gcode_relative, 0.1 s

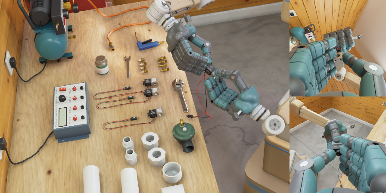R 550 -259 1209, 15 86 -49, 99 -15 4, 9, tips 0 -19 178, 43 16 183, 14 16 183, -14 16 183, -43 16 183. L 565 -192 1170, -3 -90 43, -24 42 87, 12, tips 0 24 179, 43 -14 183, 14 -14 183, -14 -14 183, -43 -14 183. Camera 1690 514 2359, -52 -51 -69, -61 78 -11

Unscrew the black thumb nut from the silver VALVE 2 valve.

T1 G91 G1 X0.0 Y0.0 Z0.0 A0.0 B0.0 C0.0 S12.0
T1 M100 (thumb) 0.0 1.6 0.0
T2 G91 G1 X0.0 Y0.0 Z0.0 A0.0 B0.0 C0.0 S0.1
T2 M100 (thumb) 0.0 1.7 0.8
